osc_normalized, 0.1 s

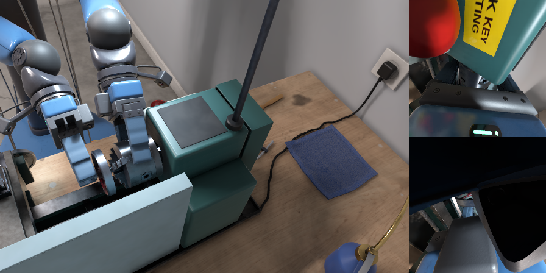R 744 -8 199, 95 2 -32, 32 -1 95, 22. L 744 77 199, 82 -14 -56, 57 0 82, 81. Camera 1053 -46 682, -48 41 -78, 50 85 14

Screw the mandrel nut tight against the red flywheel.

[-0.002, 0.004, -0.003, -0.006, -0.021, 0.005, 0.53, 0.000, 0.000, 0.000, 0.000, 0.000, 0.000, -0.53]
